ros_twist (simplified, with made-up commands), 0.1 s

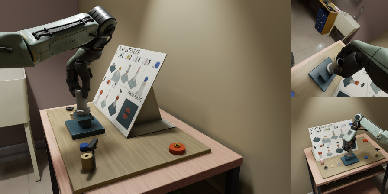R 438 411 152, 0 0 -100, -59 81 0, 29, tips 20 32 148, 31 80 150, 8 80 149, -13 51 67. Camera 544 -419 376, 14 95 -29, 99 -15 -1

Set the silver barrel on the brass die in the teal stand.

twist: {linear: {x: 0.002, y: 0.001, z: 0.009}, angular: {x: 0.03, y: -0.06, z: -1.59}}
gripper: {position: 0.013}
thumb: {thumb_x: 0.000, thumb_y: 0.000, thumb_z: 0.000}
index: {index_x: 0.000, index_y: 0.000, index_z: 0.000}
middle: {middle_x: 0.000, middle_y: 0.000, middle_z: 0.000}
ring: {ring_x: 0.000, ring_y: 0.000, ring_z: 0.000}
